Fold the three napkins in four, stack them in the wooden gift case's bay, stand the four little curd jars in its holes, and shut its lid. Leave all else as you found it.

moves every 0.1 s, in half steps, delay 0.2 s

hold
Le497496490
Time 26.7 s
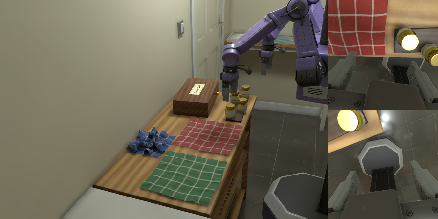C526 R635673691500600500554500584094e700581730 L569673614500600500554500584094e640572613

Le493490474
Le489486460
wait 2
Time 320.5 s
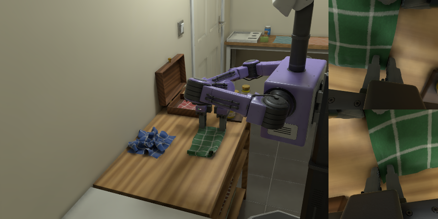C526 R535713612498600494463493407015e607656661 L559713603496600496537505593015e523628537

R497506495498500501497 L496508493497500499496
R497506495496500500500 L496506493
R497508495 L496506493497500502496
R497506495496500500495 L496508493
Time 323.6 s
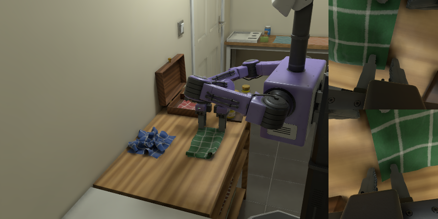C526 R534711611497600491463491408040e606654661 L559711601495600492537509592040e523625536

hold
hold
L501498497
L502500499
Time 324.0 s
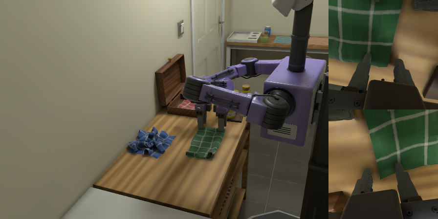C526 R534709610499600497462497408043e603652660 L558709599498600497538504592043e521625532

hold
hold
hold
hold
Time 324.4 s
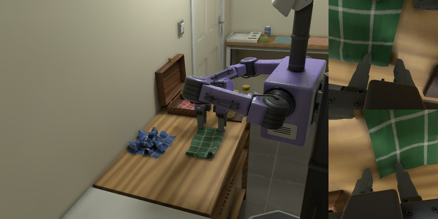C526 R534709610500600497462497408043e603651659 L558709599498600497538503592043e521625532

R500506496 L496506497
R498510492500502500500 L495510496e494516494
R496516489 L493514492e493516492
R496516489 L492516490499502498500
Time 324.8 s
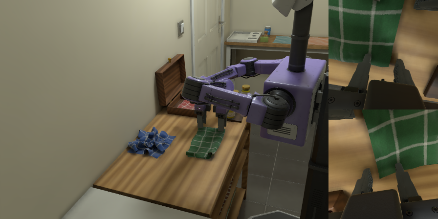C526 R534710609500600497462497408043e603652659 L558710599498600497538503592043e521625532

hold
hold
R499502498
hold
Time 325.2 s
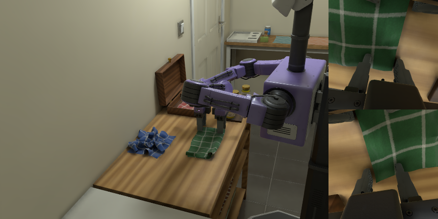C526 R533712608500600497461497408043e602653658 L557712598499600497539503592043e520627531

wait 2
L500502500
R500504500 L500504500
R500508500 L500508500
R500510500 L500510500
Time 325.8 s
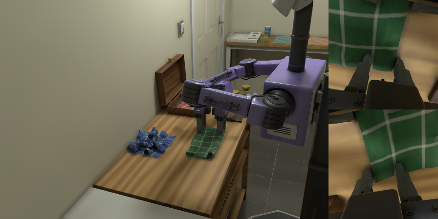C526 R533712608500600497461497408043e602653658 L557712598499600497539503592043e520627531

R500510500 L500510500
R500510500 L500510500
R502510499 L501510497
R500512500
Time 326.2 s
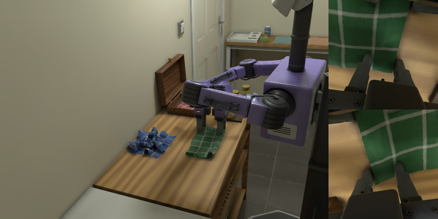C526 R533713608500600497461497408043e602653658 L557713598499600497539503592043e520628531

R500510500
L500508500
hold
R500508500
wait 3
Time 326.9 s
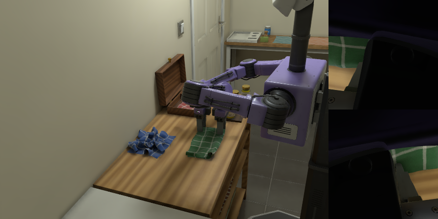C526 R533713608499600497461497408043e602653658 L557713598499600498539503592043e520628531

hold
L500508500500500500500
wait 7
R499508498498500501496 L501508497500500500496
R498508497 L500508496
R498508497497500499492 L499506494498500501492
R499508494 L498508492
R496508493497500499496 L497508495497500499497
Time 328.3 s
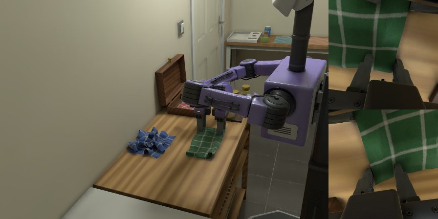C526 R533713607499600497461496408033e602653658 L557713598498600498539503592033e520628530

R497508490 L496508493
R495508491498500501494 L495508491499500498493
R496508489 L494508490
R496508493498500501497 L495508491498500501497
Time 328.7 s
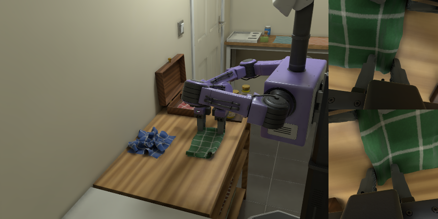C526 R533713606498600496461495408024e602653658 L557713597498600497539504592023e520627530

R497508495 L496506493
R497508495497500499495 L496508493498500501497
R497508495 L495508491498500501500
R497508495497500499496 L495508491498500501495
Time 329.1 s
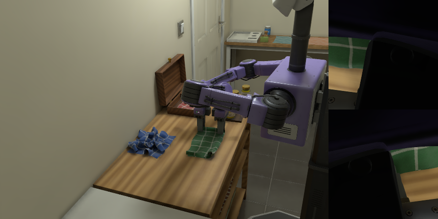C526 R532713605498600495461494408016e601654657 L556713596498600496539504592017e520627530

R496508493 L497506490
R497508495498500501497 L496506493496500500496
R496508493498500501500 L496508493
R497508495498500501497 L495508491496500500495
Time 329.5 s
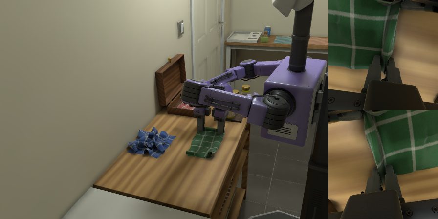C526 R532713604498600493461493408010e601654657 L556713595497600496539505592011e519627529

R497508495 L495506491
R497508495 L497508490
R496508493
L498506492
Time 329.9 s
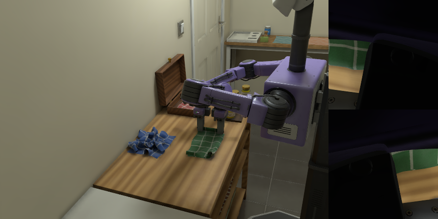C526 R532713604497600493461492408006e601654657 L555713594497600494539507592004e520626529

hold
L497508495
hold
hold
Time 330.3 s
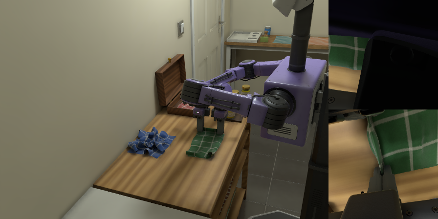C526 R531713603497600493461492408005e601654656 L555713593497600494539507592004e519626529

R498500497 L497498495
R497488495 L497486490
R496470493 L495468487
R494450490501500497495 L494450485e497472479
R495434487 L495436482499502503500e498462471
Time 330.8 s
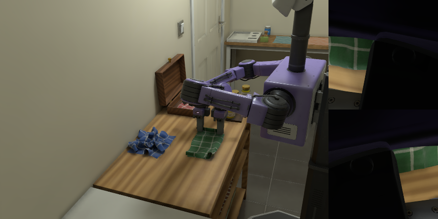C526 R531712602497600493461492408004e600653656 L555711592497600493539507592004e519624528

R493428483 L494430481e499460469
R492424482499502498500 L490426478499504503500e500456463
R491424480498504497500 L489424476501504502500e503452460
R491422480498506497500 L489422476502506503500e503456460
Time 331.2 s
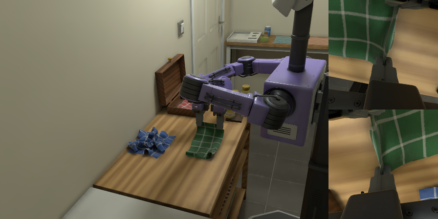C526 R530701600498600493460493409003e597647655 L553701589496600494540507592004e519618523

R492422482498508497500 L489422476500508504500e505456459
R491422484498510497500 L489422476499512503500e505462460
R492422486499512498500 L487424477499514503500e505466460
R493422488497514499500 L487424477499514503500e507466459
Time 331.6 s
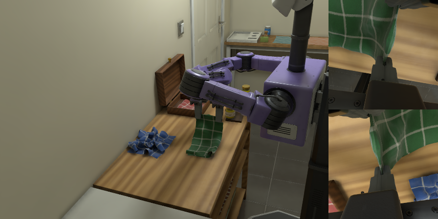C526 R529690597500600492457492410003e595641654 L552690586494600495542507590004e519613518

R494422490497516499500 L486422478499516503500e508466461
R494422490497516499500 L486422476497518502500e510466460
R493422492497518499500 L486422478497518502500e509470463
R495422496497520499500 L485422481497520502500e511472466
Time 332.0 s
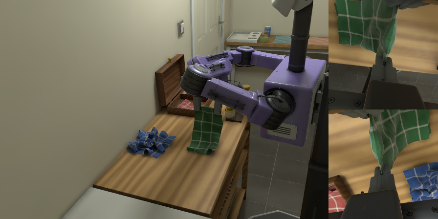C526 R527676595500600490449492414003e594631652 L549676582492600495551508586004e520606510

R496422500497522499500 L485422485499522503500e511474471
R500422509498526501500 L486422492499526503500e512476477
R503422519498528501500 L488424500499528503500e514476488
R508426530497530502500 L490428510497530504500e512480500
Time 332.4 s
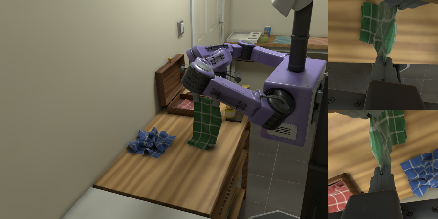C526 R527664595499599489440491421003e594623650 L547664580490599495560509579004e522602504

R511430540497530502500 L491432521497532504500
R514438550497532502500 L492438532497532504500
R516444558497532499500 L495444540499532503500
R518450561497532499500e541474528 L496450546499532503500
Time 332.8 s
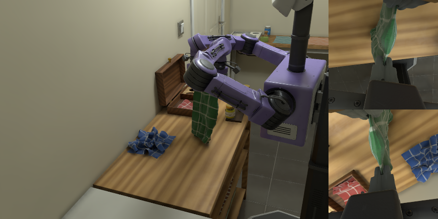C526 R528653601495599488428489432003e599616653 L545653582488599496573511568004e524599505

R521456566498532501500e542480530 L498456549499532503500
R522462568498532501500e545484532 L499462551499532503500
R524464572498532501500e548484533 L501468555499532503500
R526468572498532501500 L501470556501532502500
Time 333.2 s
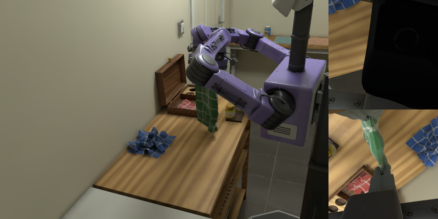C526 R531646610493599488417487446003e605613658 L545645589486599498583513554004e526597511

R528470571498532501500 L502474558502532503500
R532476569499534503500 L505476559502534503500e508510551
R533478571499534503500 L506478561502534503500e508514552
R534482570499536503500 L507482562503534505500e508518552
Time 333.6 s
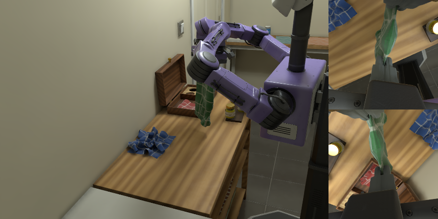C526 R535641622490599488409486461003e614610663 L545641599485599501591514539004e527597519

R537484571499536503500 L508484564503536505500e510518551
R538488568500534504500 L510488563505536504500e510520551
R539490566502534503500 L510490563506536506500e510522551
R541494562502534503500 L513494564506536506500
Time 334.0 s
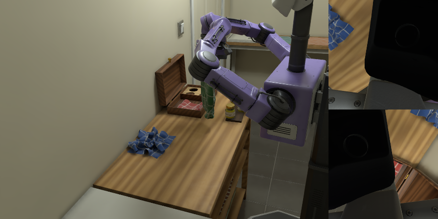C526 R540638631486599490404484478003e621610666 L546638607483598504596515523004e529599525

R543496561502534503500 L513496564506536506500
R543500561500534504500 L514500563506536506500
R544502563501534506500 L515500565506536506500
R544502563501534506500e563518520 L517502564506536506500e515532549
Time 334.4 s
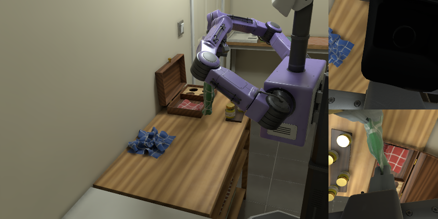C526 R548637643482598494402482498003e633610671 L548637618482598511598518502004e531603535

R546502562501534506500e562520516 L515502565506534506500e515534549
R546502562501534506500e561520514 L516504562506534506500e517534548
R546502562500534504500e559518511 L514502563506534506500e520532544
R544502558500534504500 L514502558506534506500
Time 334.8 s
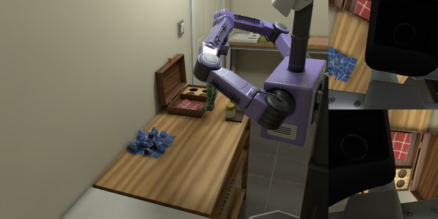C526 R555638652477597498404478516003e643613674 L551638629482597517596521484004e534608543

R539500554502530503500 L514502554506530506500
R533500543502524503500 L511502544505526504500
R526500534501518502500 L509502534505520504500
R516500521501512502500 L505500522
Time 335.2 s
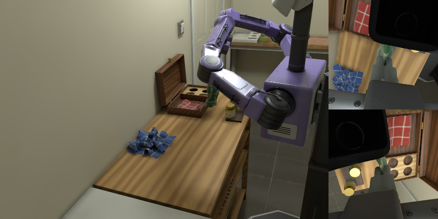C526 R561638661475597503408475532003e651615675 L553638637482596523592524468004e538612549

L503500510503506501500
R502500503
L500500500
hold
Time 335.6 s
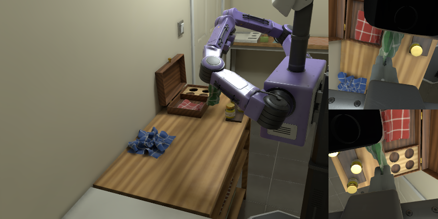C526 R563638664474597504410475536003e654616675 L554638640483595525589526463004e539613551

hold
hold
hold
hold
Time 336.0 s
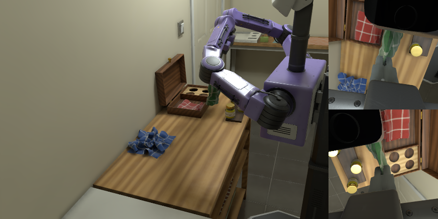C526 R563638664474597504410475536003e654616675 L554638640483595525589526463004e539613551

hold
hold
hold
hold
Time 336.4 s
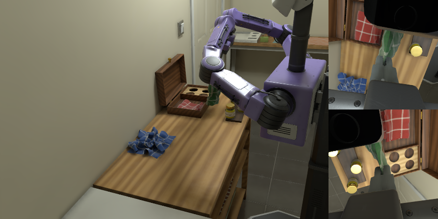C526 R563638664474597504410475536003e654616675 L554638640483595525589526464004e539613551

hold
R500506500 L497504499
R497514499 L496512500
R496524500 L493522499
R491532500500502500500 L489530501e487524498
R484538504501502502500 L481534503501500502500e486532499
R476540506 L473536506e486532499
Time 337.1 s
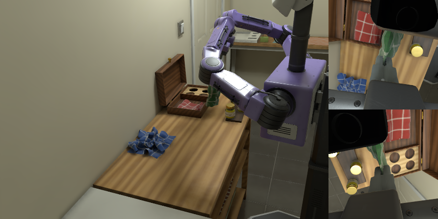C526 R562641664474597504410475536003e654617675 L553641640483595525590526464004e538614551

R467536511502500503500 L465534510502500503500
R459530513503500505500 L459528513503500505500
R454522516504500507500 L454522516503500505500
R452518517502500508500 L451516518504500507500
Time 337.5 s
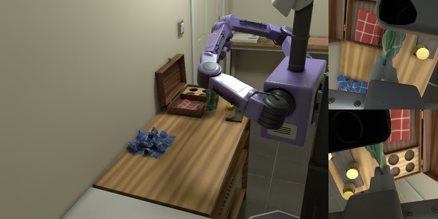C526 R558647665473596505411473536003e652618676 L548646642482595526589527464004e536619551

R452514520502500508500e469510501 L449514519504500507500
R450512521502500508500 L449512519502500508500
R450514521504500507500 L451514518502500508500e501518506
R450514521505500509500 L451514518502500508500e502518508
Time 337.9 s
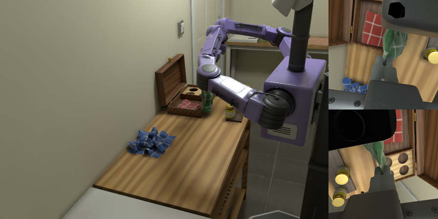C526 R551649668470595506412470536003e649619676 L542649644479594527588530464004e535621551

R452516520505500509500 L451516518505500509500
R452518520503502510500 L451518518505500509500
R452520517503502510500 L453520519505500509500
R453524519503502510500 L453522519503500510500
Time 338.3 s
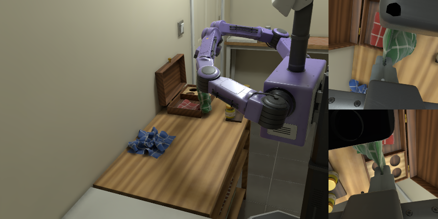C526 R543652671466594508413466535003e643620676 L534651648475592529587535465004e536623552

R455526518506500510500 L455524518503500510500
R455526518506500510500 L455526518504500511500e501520506
R457528517504500511500 L456528515506500510500
R457530517504500511500e482522501 L456530515506500510500
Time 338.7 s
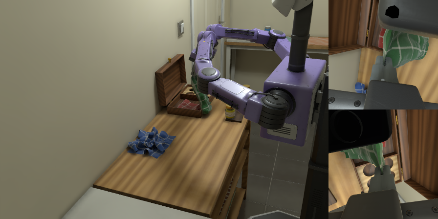C526 R535656675461592511415460535003e639622676 L526655651470590531585540465004e536626553

R459532516504500511500e482524501 L458532514506500510500
R460534515504500511500 L460534515504500511500
R463536516504500511500 L463536516504500511500
R465538515504500511500 L465538515504500511500
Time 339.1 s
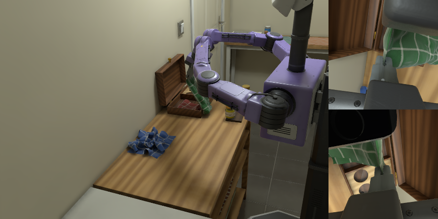C526 R529661677456589512418455534003e636625676 L519660654465588533582546467004e536629553

R467538514507500512500 L464538513504500511500
R467540514506500510500 L466540512504500511500
R466540512506500510500 L466540512506500510500
R466540512504500511500 L466540512506500510500
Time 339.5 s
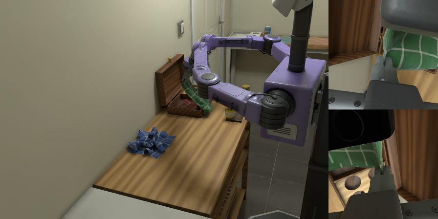C526 R523667680451586515420449533003e634628676 L513666656459585535579551468004e536632554

R466540512504500511500 L466540512505500509500
R468540513503500510500 L468540513503502510500e505524509
R470538512503500510500e486524499 L470538512503500510500e509524509
R473534513504500507500e485522497 L472534511
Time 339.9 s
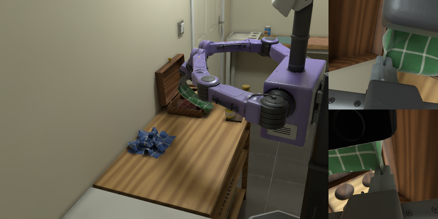C526 R518674682446583516423444531003e631631676 L508673658455582537577556469004e536635554

R476528511504500507500e487524498 L477528508504500507500
R482522508503500505500e492514498 L482522505
L489512504
L494506501
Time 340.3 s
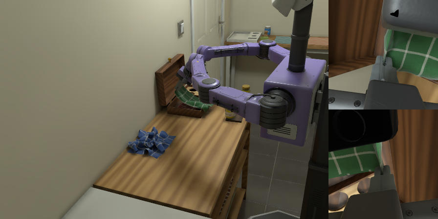C526 R514679683443581518425441530003e629634675 L504678660452579538574560469004e537638555

hold
hold
R497496502501500502500 L497496502501500502500
R492490502 L493490504
R489484504502500503500 L490484506502500503500
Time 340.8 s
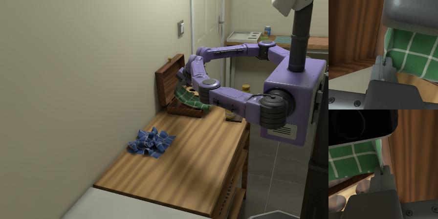C526 R513679684443580518426440530003e629634675 L503678660452579539574560470004e537638555

R487480505 L487480505
R486480508500500504500 L486478508500500504500
R486478508500500504500 L486478508500500504500
R486480508 L488480507
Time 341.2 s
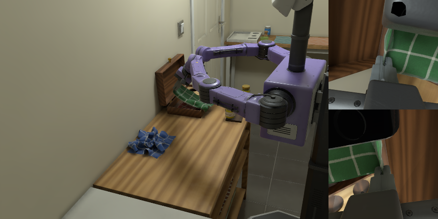C526 R512678684442579518427439530003e628634675 L502677661451578539573561470004e538637556

R488482507502500503500 L490484506502500503500
L493488504
R497492502
R498496501501500502500
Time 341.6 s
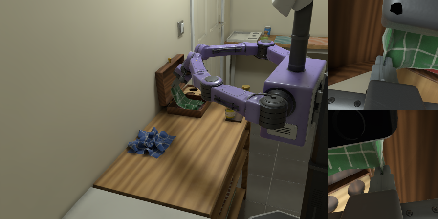C526 R509674686440578519428438530003e626633674 L500673662449577539572563470004e540636558

hold
hold
hold
hold
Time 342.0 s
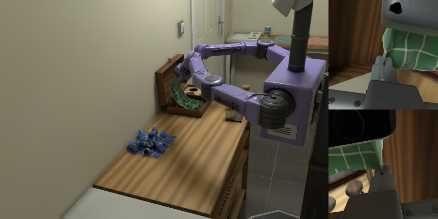C526 R509674686440577519428437529003e626633674 L499673662449576540572563471004e540635558

R503504498499500498500 L503504498499500498500
R507508496498500497500 L507510496498500497500
R512514493498500492500 L513516495496498493500
R517518490497500490500 L517522493494498490500
R521522488495500487500 L520528491493498488500
R525526488494500485500 L524530489492498486500
